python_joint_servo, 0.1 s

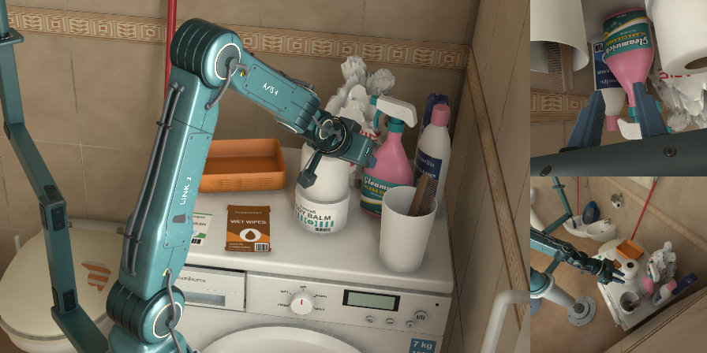R joints -12 15 119 0 -4 -5, 523 110 216, 75 16 -65, -26 96 -7, 31. Camera -379 -727 958, 53 65 -55, 79 -61 4
arm.servo_j([-0.207, 0.266, 2.084, -0.001, -0.075, -0.092])
arm.gripper.move(0.031)

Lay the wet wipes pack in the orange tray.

arm.servo_j([-0.296, 0.250, 2.054, 0.006, 0.114, -0.124])
